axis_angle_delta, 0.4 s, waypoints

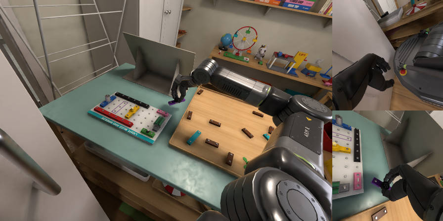R 468 -532 840, 0 0 -100, 96 -27 0, 22, tips 15 27 124, 23 63 125, 6 64 125, -10 43 56, -22 42 51. L 23 255 439, 5 -16 -99, -84 53 -13, 31, tips 15 -23 124, 21 -70 126, 4 -70 125, -12 -71 122, -28 -73 109. Base. Head -45 34. Camera 152 -64 1245, 47 -58 -66, -69 -71 14

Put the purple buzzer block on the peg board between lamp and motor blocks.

right position: 9.3 12.1 0.1; rotation: 0.01 0.00 1.00 20.2; gripper: 0.7; thumb: 0.2 2.1 -0.6; index: -0.2 -1.2 -0.4; middle: 0.0 -0.9 -0.3; ring: 0.0 0.0 0.0; little: 0.1 -0.1 0.1
left position: 0.0 0.0 0.0; gripper: 3.1; thumb: 0.0 0.0 0.0; index: 0.0 0.0 0.0; middle: 0.0 0.0 0.0; little: 0.0 -0.1 0.0
